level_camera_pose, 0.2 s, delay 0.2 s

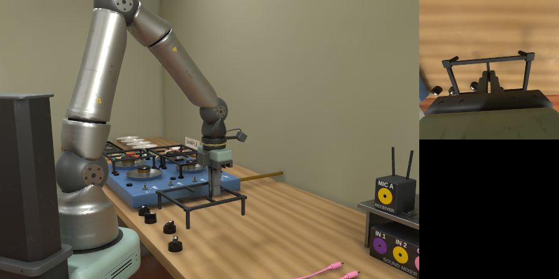R 11 332 1076, 1 100 0, 52 0 -85, 5. Base. Camera 1307, 0 17 99, 100 1 0
R503583519501600500552500415005 B500500500

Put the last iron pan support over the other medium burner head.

R488581547500600500551500414000
